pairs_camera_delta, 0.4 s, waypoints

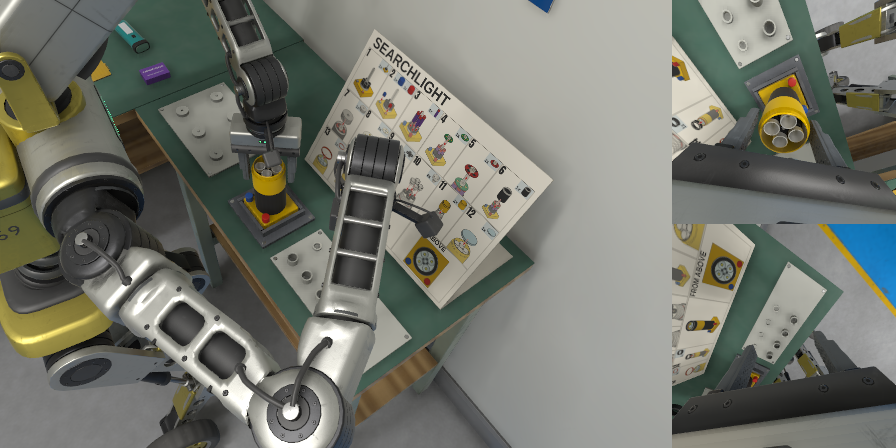R 32 46 790, -6 56 83, -15 81 -56, 80. L -119 -91 952, -6 56 82, -100 -6 -3, 68. Base. Camera 860, 6 -56 -83

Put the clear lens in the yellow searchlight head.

R: position x=+0 y=+0 z=+0 | L: position x=+0 y=+0 z=+0 rotation rx=+0.8 ry=-6.9 rz=-10.3 | base forward=+0 left=+0 turn_left=+0.0
